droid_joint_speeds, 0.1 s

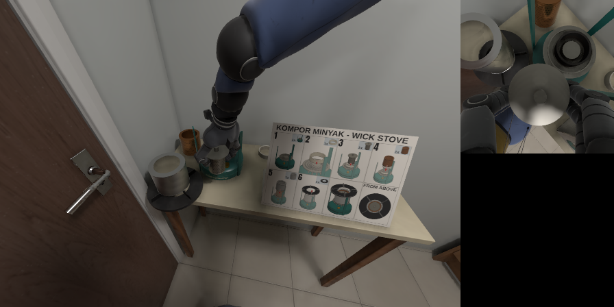R joints 141 12 -117 131 -42 9 -103, 546 114 161, 24 22 -94, 68 -74 0, 53, tips 0 -37 176, 15 38 178, -15 38 178. Torso joints 511. Base. Head 8 40. Camera 139 9 536, 76 10 -65, 13 -99 0

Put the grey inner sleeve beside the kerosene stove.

[-0.21, 0.16, -0.26, 0.31, 0.16, -0.47, -0.49, 0.75, 0.000, 0.000, 0.000, 0.000, 0.000, 0.000, 0.000, 0.000, 0.000, 0.004, 0.000, 0.000, 0.00, 0.00, 0.00]
